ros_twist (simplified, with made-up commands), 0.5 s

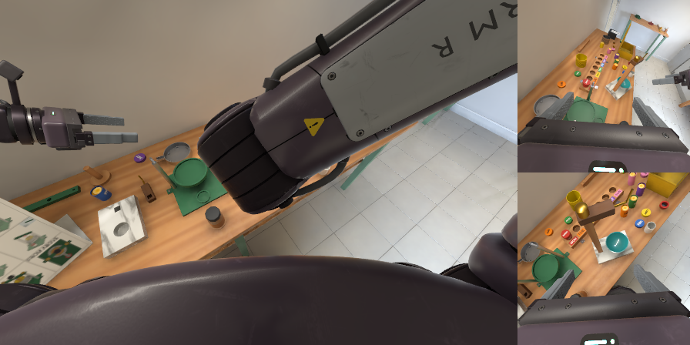R 377 -19 305, 53 -10 -84, -26 -96 -6, 110. L 449 308 367, 48 -70 -53, -72 -66 22, 110. Base. Camera 124 0 656, 54 -2 -84, -4 -100 0

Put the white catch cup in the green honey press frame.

right_twist: {linear: {x: 0.031, y: -0.092, z: -0.063}, angular: {x: -0.02, y: 0.02, z: 0.00}}
right_gripper: {position: 0.062}
left_twist: {linear: {x: 0.000, y: 0.000, z: 0.000}, angular: {x: 0.00, y: 0.00, z: 0.00}}
left_gripper: {position: 0.110}
cmd_vel: {linear: {x: 0.000, y: 0.000}, angular: {z: 0.000}}
